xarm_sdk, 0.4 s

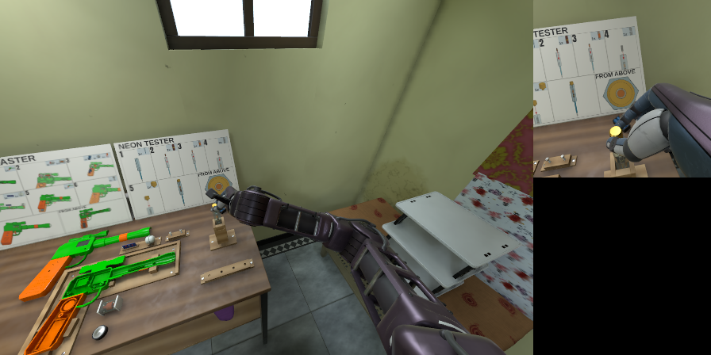R 524 73 176, 21 69 -70, 96 -29 0, 4, tips 13 28 104, 13 51 105, 6 38 52, -9 35 47, -18 35 43. Base. Camera 137 -16 560, 79 -13 -60, -16 -99 0
arm.set_servo_cartesian([524.1, 72.5, 175.5, -179.9, -46.0, 73.0])
arm.set_gripper_position(47)
arm.move_thumb(13.0, 27.6, 104.2)
arm.move_index(13.1, 51.3, 105.5)
arm.move_middle(5.8, 38.0, 52.4)
arm.move_ring(-8.6, 34.9, 47.2)
arm.move_little(-18.2, 35.0, 43.0)
base.move(0.0, 0.0, 0.0)

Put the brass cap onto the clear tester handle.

arm.set_servo_cartesian([524.1, 72.8, 174.7, -179.8, -45.8, 72.9])
arm.set_gripper_position(101)
arm.move_thumb(13.2, 23.0, 104.3)
arm.move_index(13.3, 55.2, 105.9)
arm.move_middle(5.7, 38.0, 52.3)
arm.move_ring(-8.8, 34.5, 47.4)
arm.move_little(-18.3, 34.3, 43.6)
base.move(-0.1, -0.1, 0.0)
